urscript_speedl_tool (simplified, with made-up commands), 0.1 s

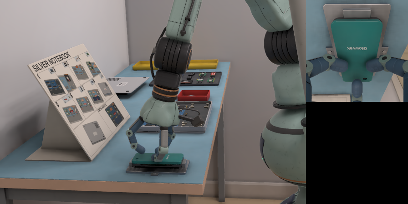R -26 405 1075, -25 97 5, -65 -13 -75, 32, tips 0 -24 132, 21 12 132, -21 12 132. Base. Camera 435, -1 24 97, 100 5 0

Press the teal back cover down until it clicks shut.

speedl(in_tool([0.008, -0.001, 0.017, 0.00, 0.00, 0.00]), a=5)
rq_move(196)
set_thumb([0.000, 0.000, 0.000])
set_index([0.000, 0.000, 0.000])
set_middle([0.000, 0.000, 0.000])
set_base([0.000, 0.000, 0.00])
